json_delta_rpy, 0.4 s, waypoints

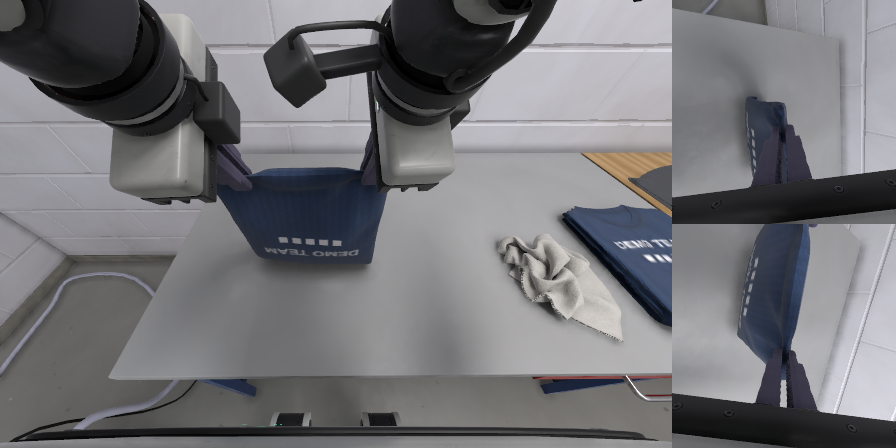R 420 -50 1097, 55 4 -83, 83 6 56, 8. L 405 133 1098, 56 5 -83, 83 6 56, 7. Base. Head 0 48. Camera 148 0 1288, 67 0 -74, 0 -100 0

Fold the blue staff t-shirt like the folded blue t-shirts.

{"right": {"position": {"x": 18.4, "y": 20.1, "z": 39.0}, "rotation": {"roll": 0.4, "pitch": -5.5, "yaw": 3.3}, "grip": 0.05}, "left": {"position": {"x": 6.7, "y": 17.3, "z": 38.8}, "rotation": {"roll": 0.2, "pitch": -5.1, "yaw": 3.5}, "grip": 0.05}, "base": {"forward": -0.1, "left": 0.0, "turn_left": 0.0}}
